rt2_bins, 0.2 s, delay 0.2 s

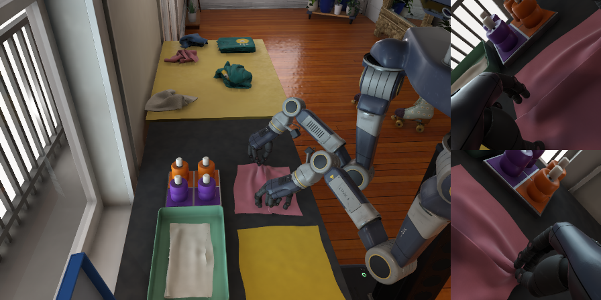R 407 -294 41, 0 -1 -100, 99 16 0, 0, tips 16 39 123, 24 50 125, 7 51 124, -11 43 56, -22 42 51. L 385 -98 18, 9 -2 -100, -99 14 -9, 67, tips 14 -8 124, 24 -89 125, 6 -89 125, -10 -40 66, -21 -39 60. Base. Camera 579 713 848, -4 -80 -60, -100 5 0

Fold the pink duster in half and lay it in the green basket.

0 128 128 128 128 128 128 255 128 128 128 128 128 128 128 128 128 128 128 128 128 128 128 128 128 128 128 128 128 60 129 129 128 128 128 128 128 128 128 128 128 128 128 128 128 128 128 128
